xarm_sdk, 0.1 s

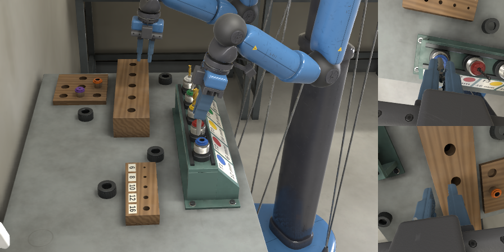R 377 -268 197, 10 -2 -99, 87 -48 10, 22. L 438 167 250, 24 -10 -97, -42 -91 0, 11. Base. Camera 1051 1127 947, -44 -72 -54, -87 50 4
right.set_servo_cartesian([377.3, -268.2, 197.1, 174.4, -2.0, 61.6])
right.set_gripper_position(197)
left.set_servo_cartesian([437.6, 167.0, 250.1, -179.7, -15.1, -24.6])
left.set_gripper_position(101)
base.move(0.0, 0.0, 0.0)

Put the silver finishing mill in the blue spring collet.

right.set_servo_cartesian([377.6, -268.2, 197.0, 174.4, -2.0, 61.6])
left.set_servo_cartesian([427.7, 166.8, 242.8, -179.8, -14.9, -24.7])
left.set_gripper_position(1)
base.move(-0.2, 0.0, 0.0)
